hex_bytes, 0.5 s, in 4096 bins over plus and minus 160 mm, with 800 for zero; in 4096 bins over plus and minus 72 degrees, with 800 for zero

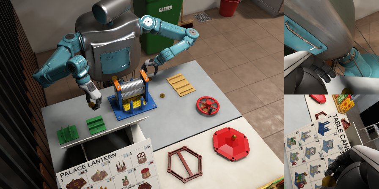R -247 956 750, -25 97 -1, 78 19 -59, 21, tips 15 28 124, 22 63 125, 3 65 125. L 50 1176 1189, 0 100 0, 93 0 -37, 47, tips 15 -16 124, 21 -77 125, 4 -78 125. Base. Camera 1246, 0 76 65, 100 0 0

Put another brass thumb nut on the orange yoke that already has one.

EC28607E87218685F1F0D800800800800800800800800800800800800800800800837800800800800800800800800800800800800
